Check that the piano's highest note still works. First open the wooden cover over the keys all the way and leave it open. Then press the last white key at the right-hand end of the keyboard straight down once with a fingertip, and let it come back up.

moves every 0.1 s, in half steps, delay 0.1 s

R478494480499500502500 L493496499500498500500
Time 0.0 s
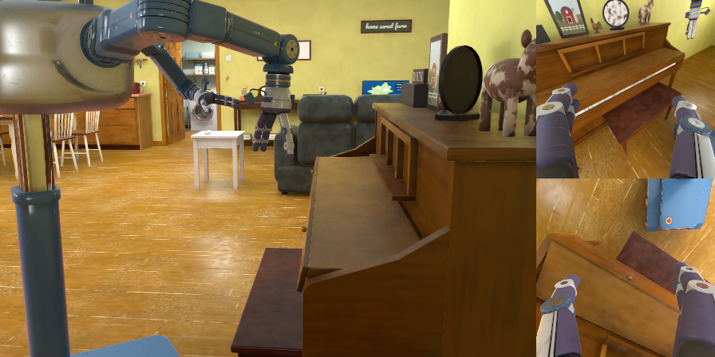C512 R499543549491599494452501588126t500425646i512574647m488574647e444471493 L452527747572529437432513428126t500575645i512426647m488426647e368455734

R491480482500496497500
R472508480494490501500 L489498507
R473518476488480498500
R475532470480466497500
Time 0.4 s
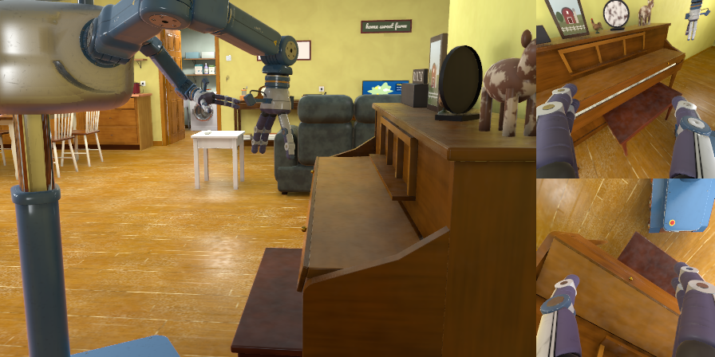C512 R500543549495599489445506584126t500425646i512574647m488574647e446458497 L452527748573529438433512427126t500575645i512426647m488426647e368456734

R479542468471456497500
R481544472467452499500
R485546477464452500500
R488548480463450501500
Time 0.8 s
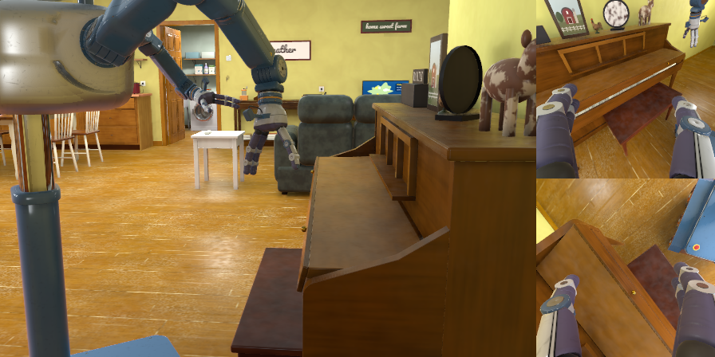C512 R499552545503595469423522560126t500425646i512574647m488574647e453446508 L452527748573529438433512427126t500575645i512426647m488426647e368455734

R488550483463450504500
R488552486463448504500
R489554488466450504500
R489554488465450505500
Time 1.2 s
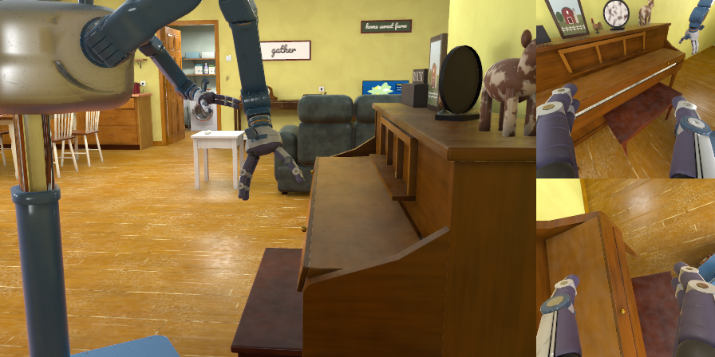C512 R499564543518584448407532519126t500425646i512574647m488574647e467440536 L452527748573529438433512427126t500575645i512426647m488426647e368455734

R488554486462450503500
R491556482462450503500
R495556483463450501500
R496556486464450500500
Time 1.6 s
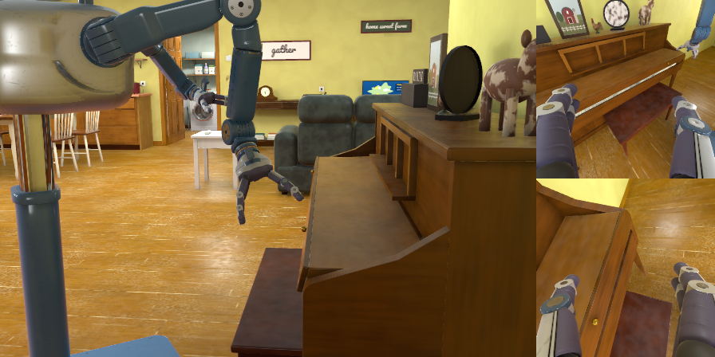C512 R498576541538568437407528475126t500425646i512574647m488574647e476453561 L452527748573529438433512427126t500575645i512426647m488426647e368455734

R496556489464450500500
R495556491464450500500
R493556492462450500500
R491556492460450499500
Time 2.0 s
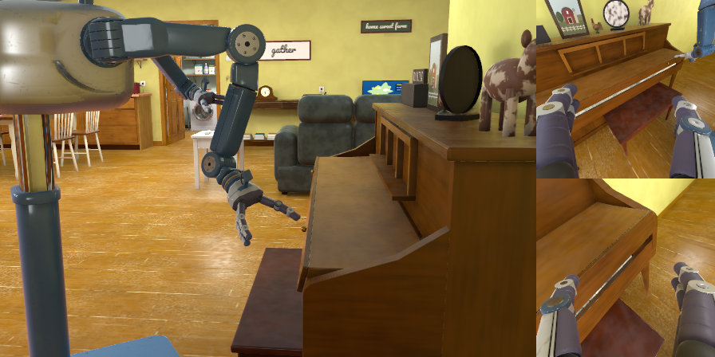C512 R498588540561551440424516437126t500425646i512574647m488574647e478476575 L452527748573529438433512427126t500575645i512426647m488426647e368455734

R491556492460452499500
R492556491457454499500
R509546489467466499500
R529532490483482499500
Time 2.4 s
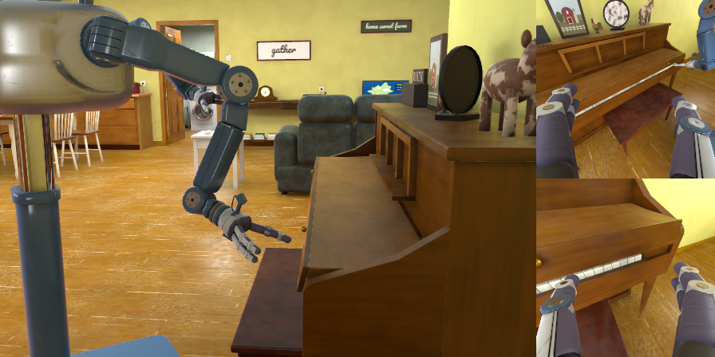C512 R498600539581534451451493413126t500425646i512574647m488574647e473502578 L452527748573529438433512427126t500575645i512426647m488426647e368455734

R535518492494494498500
R522508495
R508500496
R500498497
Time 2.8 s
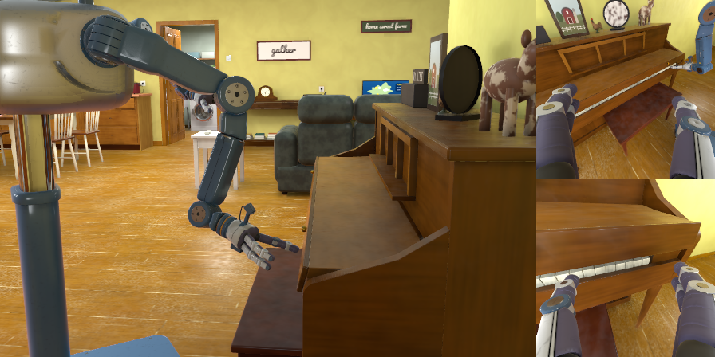C512 R504604538583531454455489411126t500425646i512574647m488574647e470508575 L452527748573529438433512427126t500575645i512426647m488426647e368456734

hold
hold
hold
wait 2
R497496495
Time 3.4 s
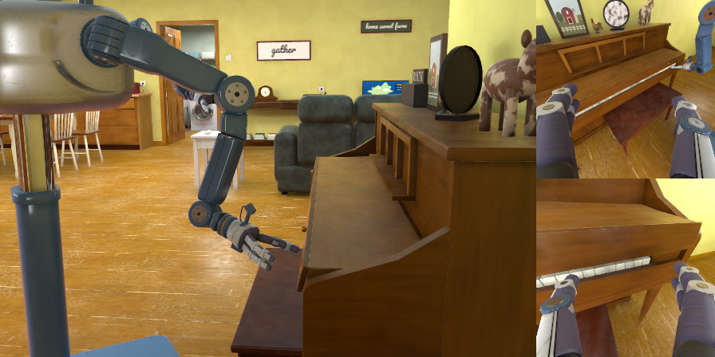C512 R505604538583531454455489411126t500425646i512574647m488574647e471508575 L452527748573529438433512427126t500575645i512426647m488426647e368456734

hold
hold
R497498497499500502500
R503506500
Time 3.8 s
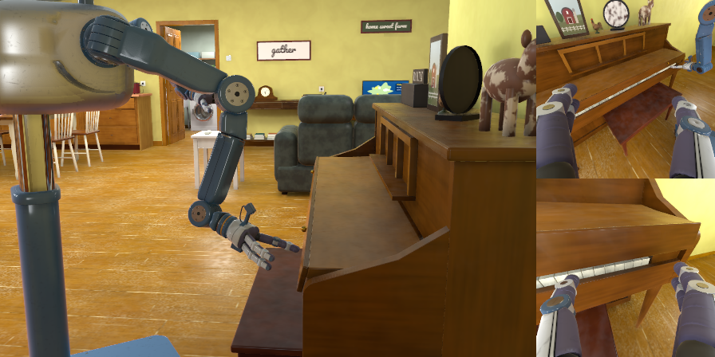C512 R504604538583531454455489411126t500425646i512574647m488574647e471508574 L452527748573529438433512427126t500575645i512426647m488426647e368456734

R512512502497502503500
R524514499
R534510496
R528496494
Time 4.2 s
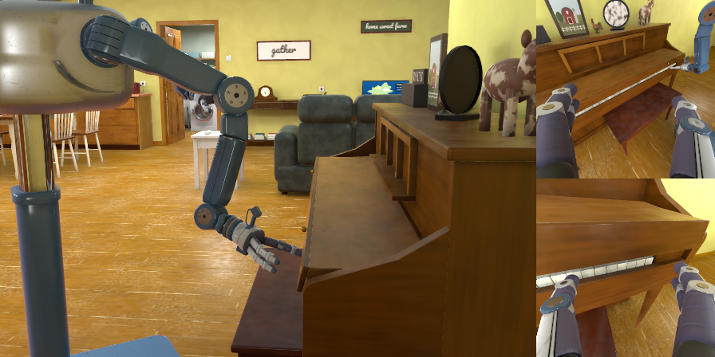C512 R509607538582532453454487412126t500425646i512574647m488574647e470509574 L452527748573529438433512427126t500575645i512426647m488426647e368456734

R515480497500500503500
R505462497501500506500
R500448497501500508500
R504430498502500507500
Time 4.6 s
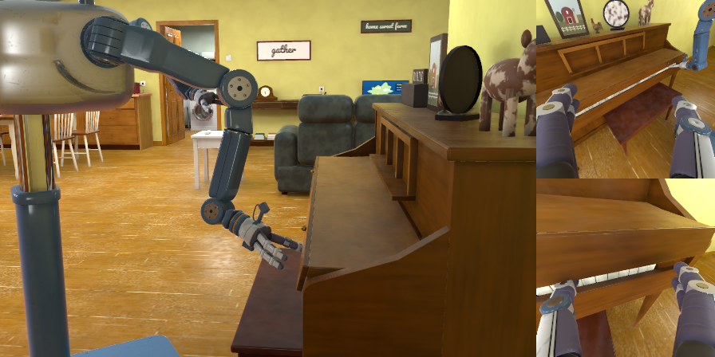C512 R511603537581535453456484412126t500424645i512574647m488574647e473504572 L452527748572529438432512427126t500575645i512426647m488426647e368456734

R508416499506502505500
R514410498507504503500
R522414498507506503500
R529416495509508505500t500501500
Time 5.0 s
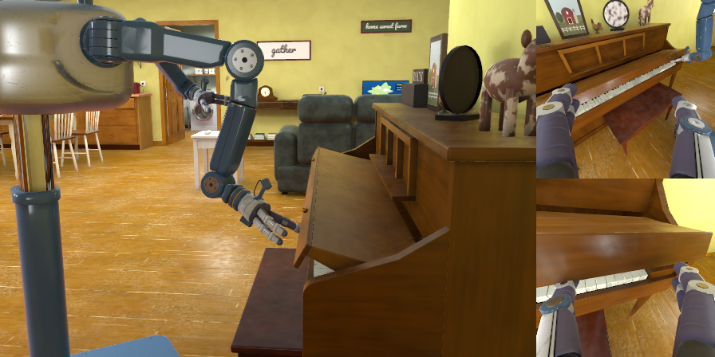C512 R511587537577544454460478411126t500425645i512574647m488574647e479482562 L452527748573529438433512427126t500575645i512426647m488426647e368456734

R536416493509508505500
R543416491507508503500
R547420489506508502500t500499500
R550424486506510502500t500498500
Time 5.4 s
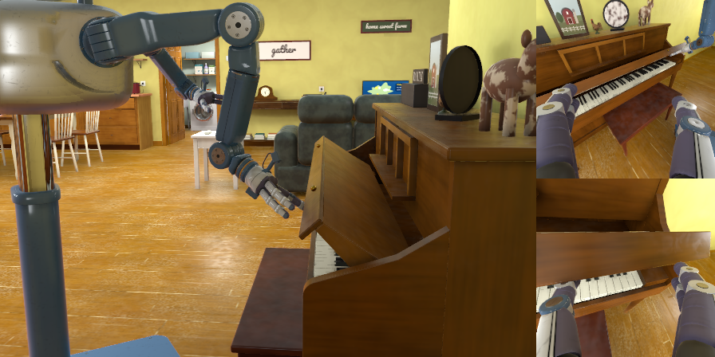C512 R515574538574551456463476410126t500427646i512574647m488574647e478467549 L451527748573529438432512427126t500575645i512426647m488426647e368456734

R555426485506510505500
R558428482505510507500
R559432481505510507500t500498499
R560438479503510505500
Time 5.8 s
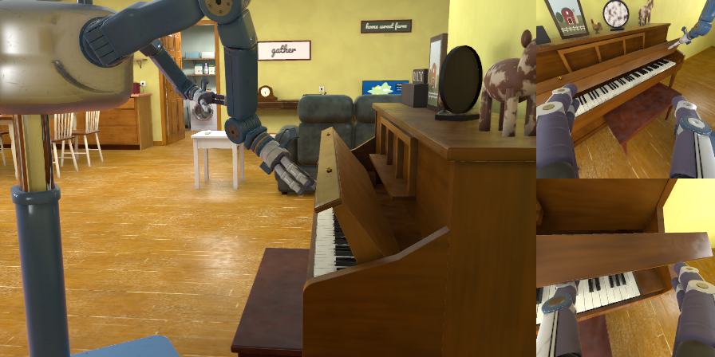C512 R523561537569558456464474410126t500425646i512574647m488574647e470454530 L452527748573529438432512427126t500575645i512426647m488426647e368456734

R562444478503510505500
R556454478503510505500
R552462480503510505500
R543470481502510504500
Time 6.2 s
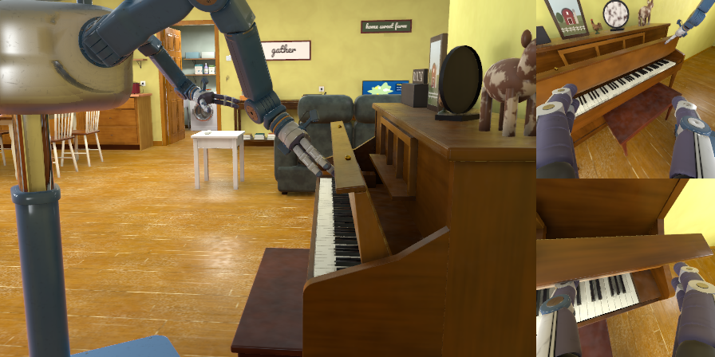C512 R533551536565563457466473410126t500425646i512574647m488574647e464449522 L451527748573529438433512427126t500575645i512426647m488426647e368456734

R538476482
R532482482500508500500
R528486481
R521490481
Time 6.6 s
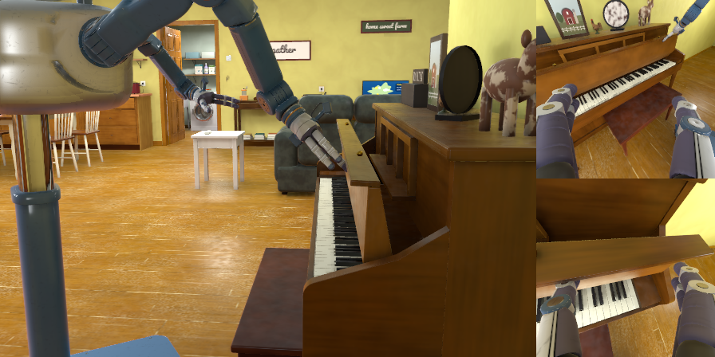C512 R539548535563565458467473410126t500426646i512574647m488574647e464446522 L451527748573529438433512427126t500575645i512426647m488426647e368456734

R521490481t500497499
R521490481
Rt500496499
Rt500496498
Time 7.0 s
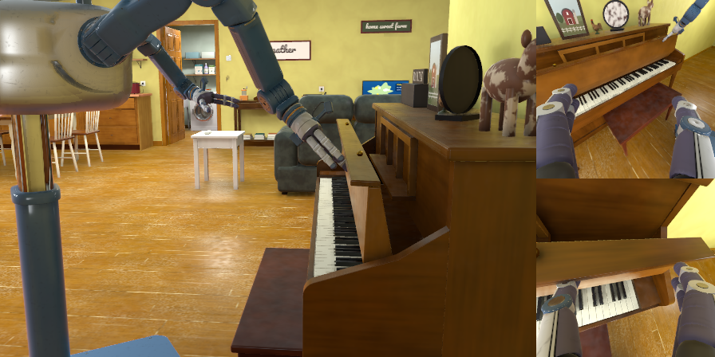C512 R539548536564565459469472409126t500426646i512574647m488574647e463446522 L451527748573529438433513427126t500575645i512426647m488426647e368456734

hold
R516492480
R506504479503514500500t500495498
R496522479506514502500
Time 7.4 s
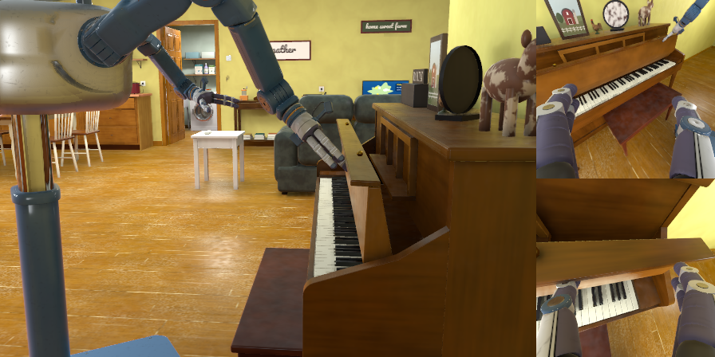C512 R539548535564565459469472409126t500426646i512574647m488574647e463446522 L451526748573529438433513427126t500575645i512426647m488426647e368456734

R485556477514508508500t500495498
R473580479520498513500t500499499
R467582481527492514500t500502501
R464578484530488517500t500503501
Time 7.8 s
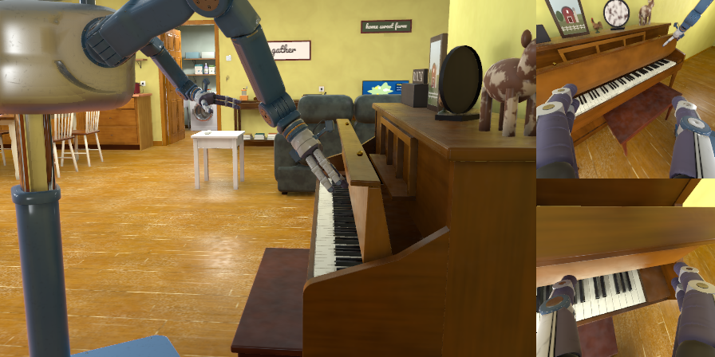C512 R537562534559574467471481406126t500422644i512574647m488574647e464451519 L452527748572529438432512427126t500575645i512426647m488426647e368456734

R465578482529486518500
R471576482528486520500
R481576482529484518500
R489568481530484517500
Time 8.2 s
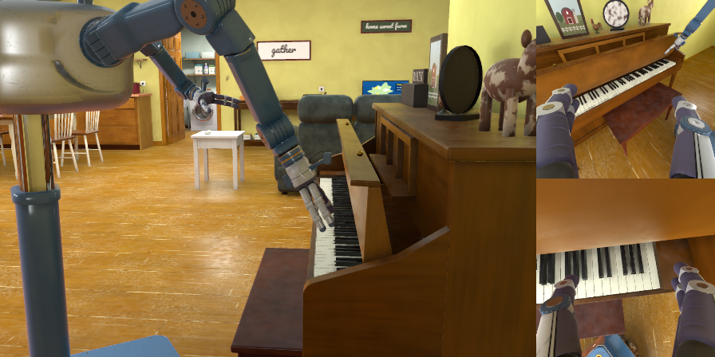C512 R532581533550586491483500401126t500425645i512574647m488574647e462461512 L452527748573529438433512427126t500575645i512426647m488426647e368456734

R491552480528484520500
R491542480525484523500
R493540479517488524500
R492542481510492523500
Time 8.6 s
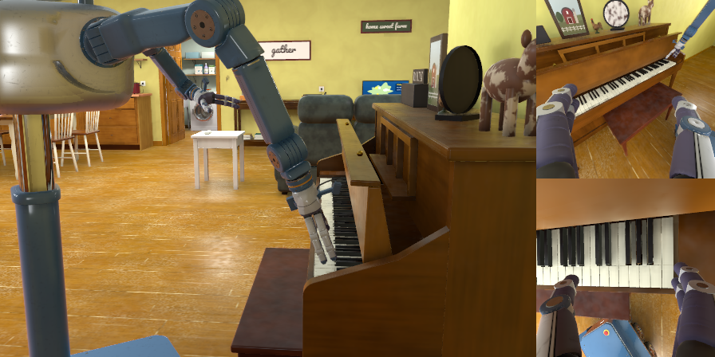C512 R531594530537592514493517402126t500425645i512574647m488574647e466468516 L452527748573529438433512427126t500575645i512426647m488426647e368456734

R495532491504496514500
R498520496
R497506495500500500500
hold
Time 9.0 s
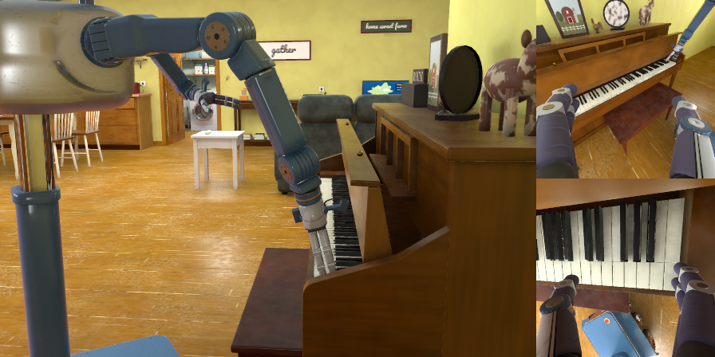C512 R531601529528594518495520402126t500425645i512574647m488574647e471475525 L452527748573529438433512427126t500575645i512426647m488426647e368456734

hold
hold
R497502495
R497508495
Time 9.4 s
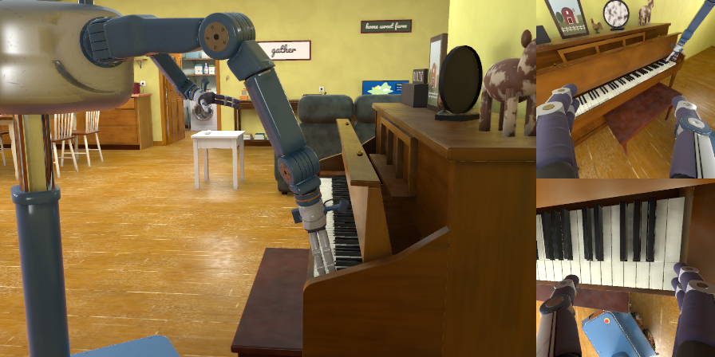C512 R531601529528594518495520402126t500425645i512574647m488574647e471475525 L452527748573529438433512427126t500575645i512426647m488426647e368456734

R495512496
R495516496
R495518496
R493516497500500500500
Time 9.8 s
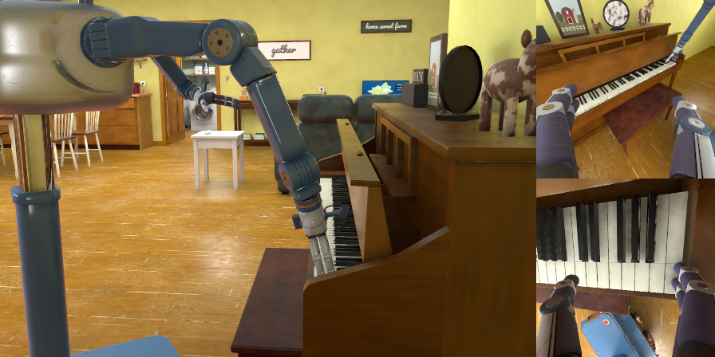C512 R531606529528594518494520402126t500425645i512574647m488574646e473479529 L452527748573529438433512427126t500575645i512426647m488426647e368456734

R493514497
R494510495
R494506495
hold
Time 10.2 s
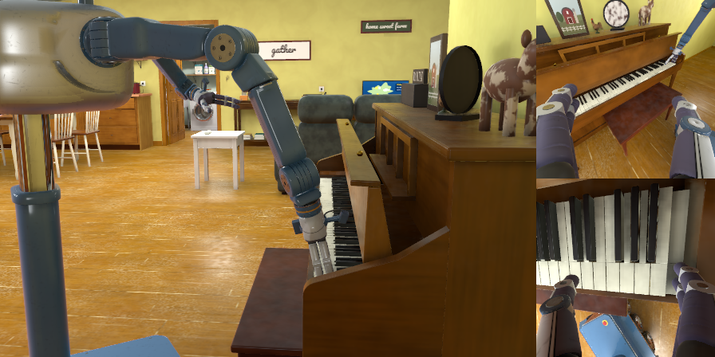C512 R531608529528595517495519402126t500425645i512574647m488574646e473482530 L452527748573529438433512427126t500575645i512426647m488426647e368456734

hold
hold
R494486495m500499501
R493468499
R482450513507502503500m500498501
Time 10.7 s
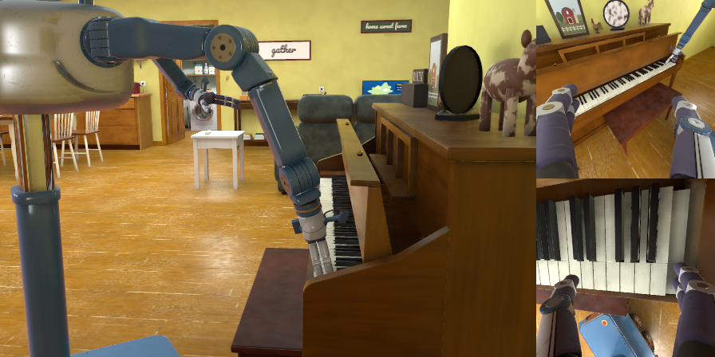C512 R531607529528595517495519402126t500425645i512574647m488575646e473481530 L452527748573529438433512427126t500575645i512426647m488426647e368456734

R468438531514502508500
R456440545518500509500m500499500
R448454555521500512500
R445468559520500513500
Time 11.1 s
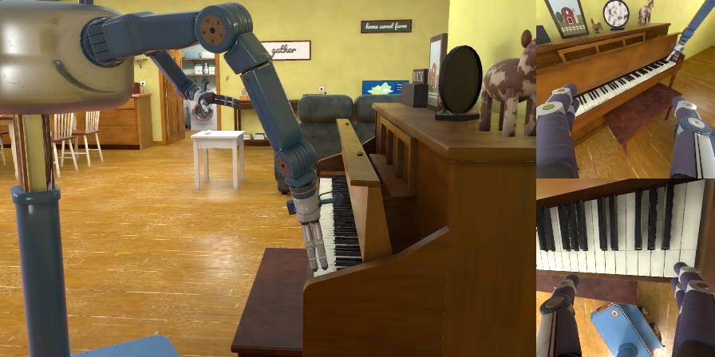C512 R525597537524594525493527404126t500425645i512574647m488573647e469470521 L452527748572529438432512427126t500575645i512426647m488426647e368456734

R448476555517500514500
R460482540514500511500m500501500
R472484521509500508500
R484486507
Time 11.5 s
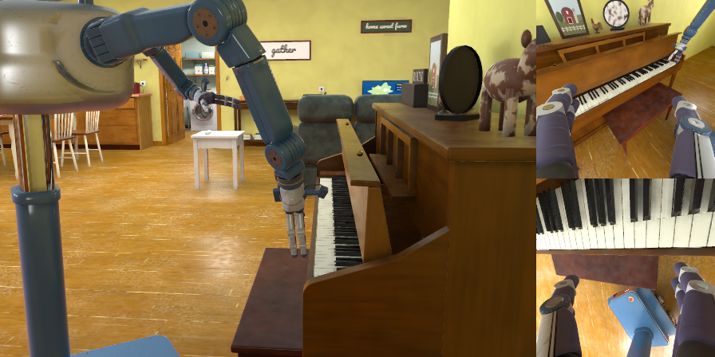C512 R516593550516592537490539408126t500425645i512574647m488574647e467467518 L452527748572529438432512427126t500575645i512426647m488426647e368456734

hold
R493490492
hold
hold
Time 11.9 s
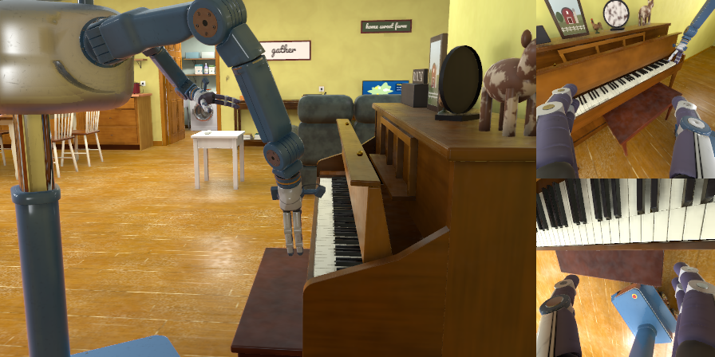C512 R515592552514591539490540409126t500425645i512574647m488574647e466466517 L452527748573529438433512427126t500575645i512426647m488426647e368456734

hold
hold
hold
hold
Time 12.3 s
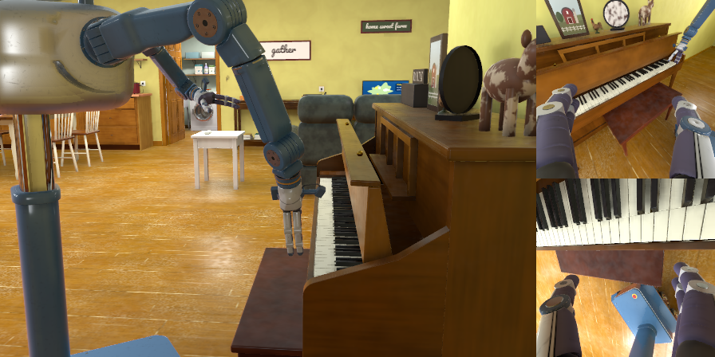C512 R515592552514591539490540409126t500425645i512574647m488574647e466466517 L452527748573529438433512427126t500575645i512426647m488426647e368456734

hold
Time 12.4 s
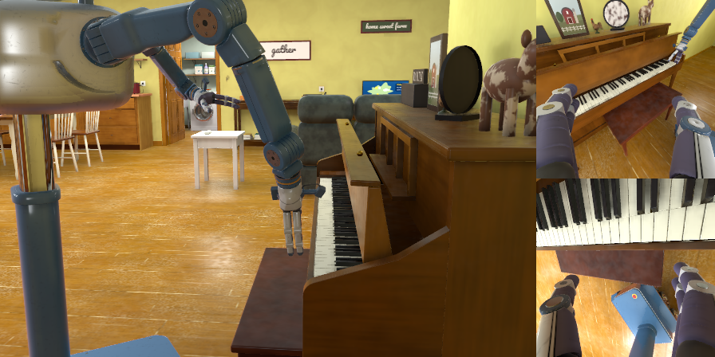C512 R515592551514591539490540409126t500425645i512574647m488574647e466466517 L452527748573529438433512427126t500575645i512426647m488426647e368456734

hold
hold
hold
hold
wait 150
done
